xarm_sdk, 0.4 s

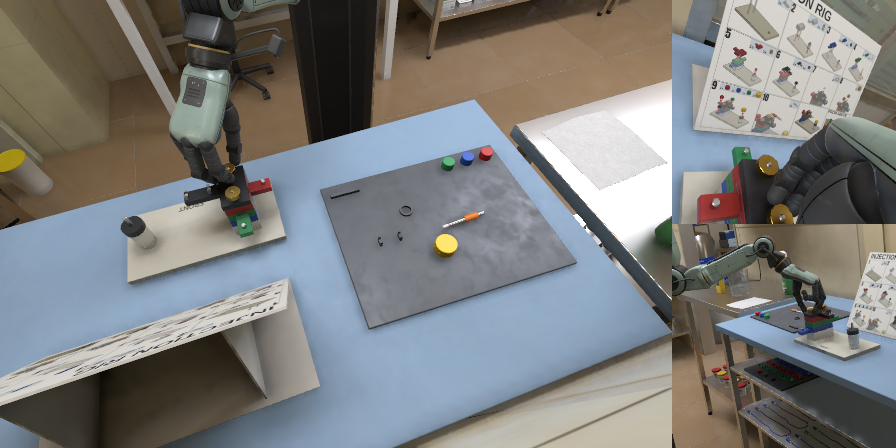R 569 -46 133, 0 0 -100, 99 -17 0, 20, tips 19 37 149, 31 75 150, 8 76 150, -13 48 79. Base. Camera 936 246 600, -51 -14 -85, -20 98 -4
arm.set_servo_cartesian([568.6, -46.3, 132.7, 180.0, 0.0, 80.1])
arm.set_gripper_position(145)
arm.move_thumb(19.2, 36.9, 149.1)
arm.move_index(30.8, 75.2, 150.0)
arm.move_middle(8.0, 76.2, 150.4)
arm.move_ring(-13.4, 48.4, 79.3)
base.move(0.0, 0.0, 0.0)

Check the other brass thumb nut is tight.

arm.set_servo_cartesian([568.7, -46.2, 132.6, 180.0, 0.0, 80.1])
arm.set_gripper_position(2)
arm.move_thumb(22.3, 67.8, 138.1)
arm.move_index(28.9, 59.9, 145.4)
arm.move_middle(7.0, 61.0, 143.9)
arm.move_ring(-13.4, 48.4, 75.3)
